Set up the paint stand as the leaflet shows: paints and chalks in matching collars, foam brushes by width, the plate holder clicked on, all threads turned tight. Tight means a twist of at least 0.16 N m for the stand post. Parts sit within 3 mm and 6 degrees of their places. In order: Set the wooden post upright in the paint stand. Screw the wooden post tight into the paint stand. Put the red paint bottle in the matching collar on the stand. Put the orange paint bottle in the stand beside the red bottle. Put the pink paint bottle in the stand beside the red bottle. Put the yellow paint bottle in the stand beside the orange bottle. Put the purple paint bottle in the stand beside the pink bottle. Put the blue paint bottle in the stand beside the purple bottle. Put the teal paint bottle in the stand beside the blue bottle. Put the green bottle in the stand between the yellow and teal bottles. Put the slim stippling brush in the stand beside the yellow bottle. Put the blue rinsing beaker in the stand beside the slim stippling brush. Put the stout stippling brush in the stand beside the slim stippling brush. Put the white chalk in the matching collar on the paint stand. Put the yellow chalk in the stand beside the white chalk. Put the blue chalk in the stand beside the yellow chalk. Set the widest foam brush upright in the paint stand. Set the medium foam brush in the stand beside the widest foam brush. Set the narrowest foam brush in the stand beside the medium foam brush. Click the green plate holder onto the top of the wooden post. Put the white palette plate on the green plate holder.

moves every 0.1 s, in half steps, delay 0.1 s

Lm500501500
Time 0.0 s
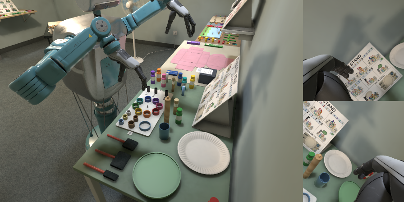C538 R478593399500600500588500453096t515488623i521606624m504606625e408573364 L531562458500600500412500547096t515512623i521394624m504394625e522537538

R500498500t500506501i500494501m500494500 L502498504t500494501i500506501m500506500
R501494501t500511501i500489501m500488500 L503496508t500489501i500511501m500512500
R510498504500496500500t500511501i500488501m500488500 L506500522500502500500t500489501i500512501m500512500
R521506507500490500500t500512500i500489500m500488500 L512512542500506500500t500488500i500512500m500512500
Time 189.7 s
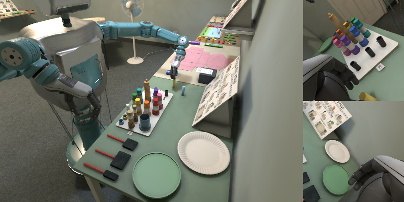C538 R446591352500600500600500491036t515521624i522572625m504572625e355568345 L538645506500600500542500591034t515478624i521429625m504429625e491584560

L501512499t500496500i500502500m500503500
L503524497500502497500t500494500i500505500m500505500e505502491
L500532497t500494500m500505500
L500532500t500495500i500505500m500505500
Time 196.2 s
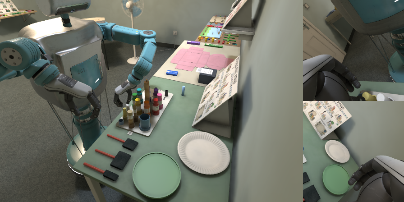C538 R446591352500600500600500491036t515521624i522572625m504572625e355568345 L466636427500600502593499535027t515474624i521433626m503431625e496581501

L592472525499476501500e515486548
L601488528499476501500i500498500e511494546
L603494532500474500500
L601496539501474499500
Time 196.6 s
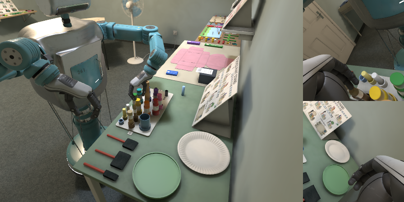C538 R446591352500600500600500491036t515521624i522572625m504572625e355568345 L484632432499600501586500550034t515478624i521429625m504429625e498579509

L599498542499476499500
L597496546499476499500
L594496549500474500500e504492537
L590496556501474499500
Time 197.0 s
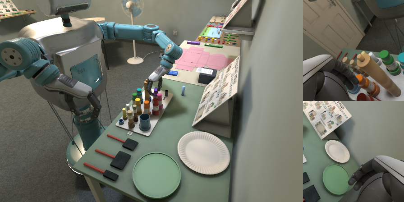C538 R446591352500600500600500491036t515521624i522572625m504572625e355568345 L508631442499600501574501567034t515478624i521429625m504429625e500579520

L589496560501474499500
L585496565500474500500
L582496568499476499500
L578496572500476497500e498494537
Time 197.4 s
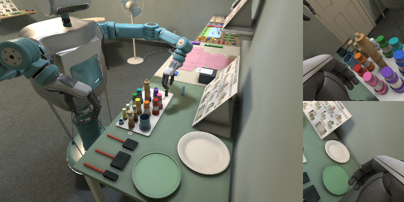C538 R446591352500600500600500491036t515521624i522572625m504572625e355568345 L527630456499600500560501580034t515478624i521429625m504429625e500579527

L575496575501474499500e498492531
L571496579500474500500e498496531
L567502581500474500500e498500528
L564524575501476499500e496510518
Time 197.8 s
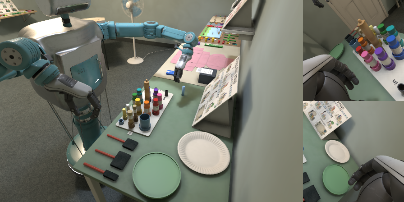C538 R446591352500600500600500491036t515521624i522572625m504572625e355568345 L540629471499600500545501589034t515478624i521429625m504429625e500578533

L554544565501476499500e497520511
L533560540499478499500e496528513
L515564517499482499500
L504552504501488499500
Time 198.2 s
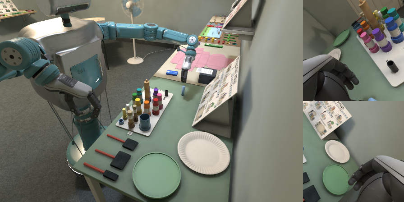C538 R446591352500600500600500491036t515521624i522572625m504572625e355568345 L550639482499600499530501595034t515478624i521429625m504429625e499582536

L500534500501494499500
L499516499
hold
hold
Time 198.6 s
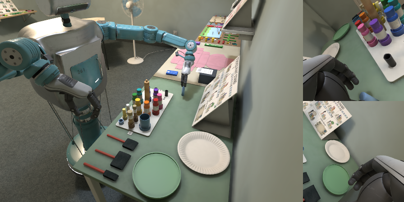C538 R446591352500600500600500491036t515521624i522572625m504572625e355568345 L550646482500600500526500597034t515478624i521429625m504429625e498586537

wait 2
L501512499500498500500t500495500i500505500m500505500
L501524499
L501532499t500495500i500505500m500505500
L500532500t500496500i500505500m500505500
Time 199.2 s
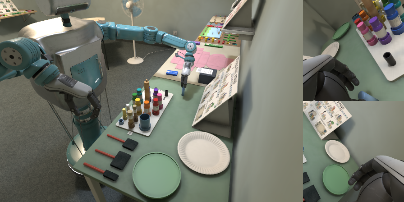C538 R446591352500600500600500491036t515521624i522572625m504572625e355568345 L550648482500600500525500597027t515474624i521432625m504433625e498587536

L500526500t500496500i500505500m500505500
L500518500t500496500i500506500m500505500
L500508500t500496500i500506500m500505500
Lt500496500i500506500m500505500
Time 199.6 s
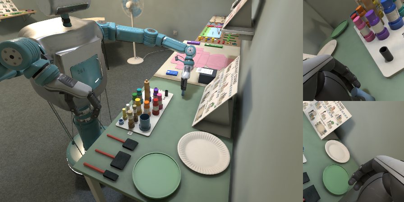C538 R446591352500600500600500491036t515521624i522572625m504572625e355568345 L550654482500600500525500597016t515470624i521438626m504439625e498590534

Lt500501500i500502500m500505500
Lt500497499i500503499m500501499
Lt501491498i500505498m500501499
L500494500t501488497i500506498m500501499
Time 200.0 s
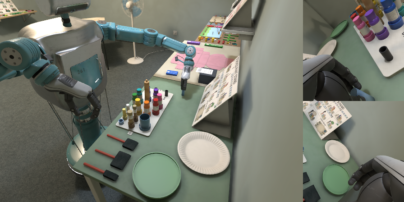C538 R446591352500600500600500491036t515521624i522572625m504572625e355568345 L550654482500600500525500597013t515470625i521442626m504443626e498590534

L500482500m500502499
L498464496500498500500i499507498m500504498
L495452487500496500500t501490497
L484448459500492500500e505466513
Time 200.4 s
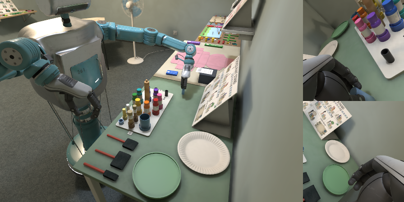C538 R446591352500600500600500491036t515521624i522572625m504572625e355568345 L550648481500600500524500597010t515467624i521442626m504442625e498587537

L474450428500490500500t501489497i499508497
L466460412500490500500
L463470403500490500500
L460476403500490500500
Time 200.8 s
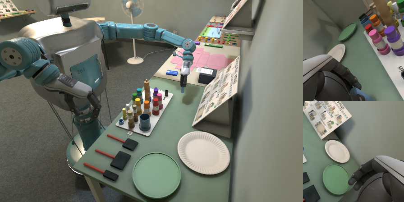C538 R446591352500600500600500491036t515521624i522572625m504572625e355567345 L545640469500600500518500598010t515467624i521443626m504442625e499582536

L456478405500490500500t501488496e505478466
L449478409500490500500i500508497e504474467
L443478412499490501500e502476466
L439478416497488500500i500509497e502476466
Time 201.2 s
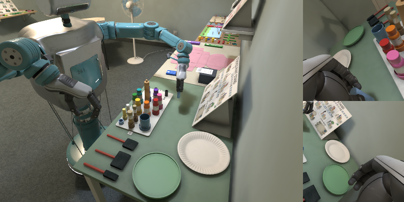C538 R446591352500600500600500491036t515521624i522572625m504572625e355568345 L535635448500600501511499599010t515467624i521442626m504442625e500578529

L433476422499488499500t501487496m500504498e501472467
L426476429500490500500m500505498e498466470
L419476437499490501500
L413476444499490501500
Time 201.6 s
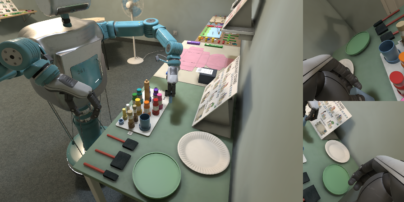C538 R446591352500600500600500491036t515521624i522572625m504572625e355568345 L519629430500600500502500600010t515467624i522443626m504442625e500570520

L408476451500490500500
L404476458500488500500e488448466
L402478464499488501500e485446466
L399478472499490501500e482448466
